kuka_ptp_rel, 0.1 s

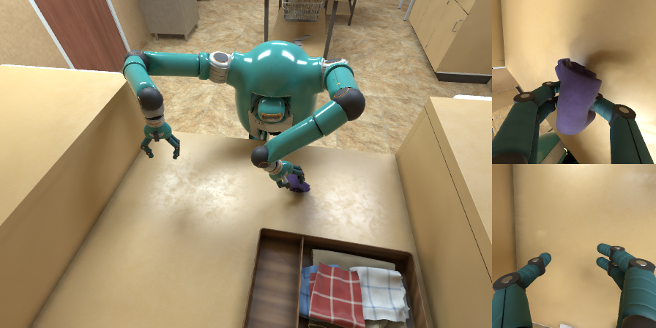R joints 100 89 -71 108 98 -93 -68, 459 -353 185, 9 -10 -99, -34 93 -13, 69, tips 0 -44 146, 12 43 147, -12 42 147. L joints 121 34 -113 92 -63 92 8, 405 142 63, -27 51 -81, 39 -72 -58, 17, tips 0 17 145, 12 -17 146, -12 -17 146. Torso joints 457. Base. Camera 1010 120 878, -62 -17 -77, -22 98 -5

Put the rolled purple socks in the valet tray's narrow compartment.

R: GRIP(69.4)
L: PTP_REL {A1 0.89, A2 0.41, A3 0.44, A4 0.59, A5 -0.46, A6 0.59, A7 -1.41}
L: GRIP(1.7)
